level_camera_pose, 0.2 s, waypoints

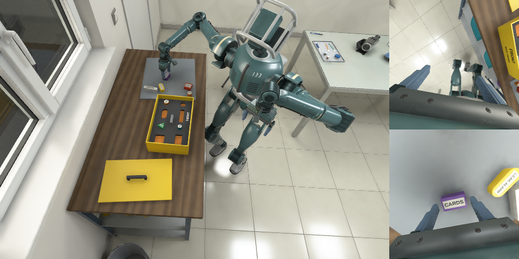R -159 1060 1227, 0 100 0, -37 0 -93, 74. L 306 784 582, 0 100 0, -71 0 71, 110. Base. Camera 1107, 3 82 57, 100 -4 0
R460765557500600500463500407074 L576696396500600500429500571110 B500500500

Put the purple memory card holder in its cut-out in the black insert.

R460767557500600500463500407074
